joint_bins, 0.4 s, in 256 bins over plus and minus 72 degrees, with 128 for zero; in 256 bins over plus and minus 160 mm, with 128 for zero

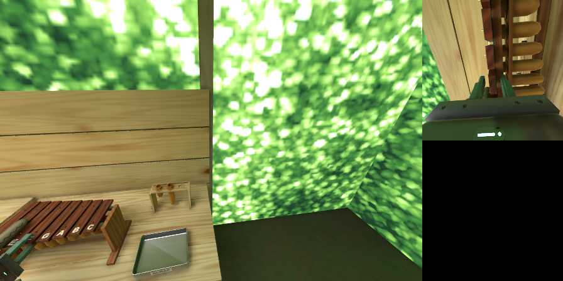R joints 4 64 96 -117 81 72, 649 -205 212, 42 -91 0, 0 0 -100, 34. Torso joints 493. Base. Camera -140 -89 808, 27 -87 -41, -96 -30 0

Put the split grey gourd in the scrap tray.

124 127 131 132 130 130 79 128 128 128 128
